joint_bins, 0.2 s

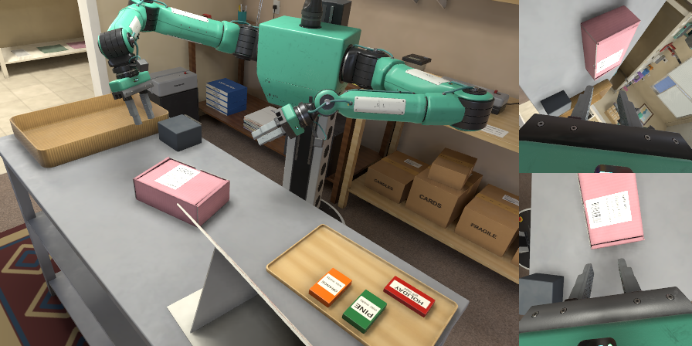R joints 112 42 -109 81 -57 77 -55, 667 -232 1033, 0 34 -94, 100 -2 -1, 40. L joints 96 56 -97 127 66 -31 -24, 551 85 1015, 49 -70 -51, 71 -1 70, 39. Torso joints 560. Base. Camera 1412 532 1528, -75 -38 -55, -49 87 6

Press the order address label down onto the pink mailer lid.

done
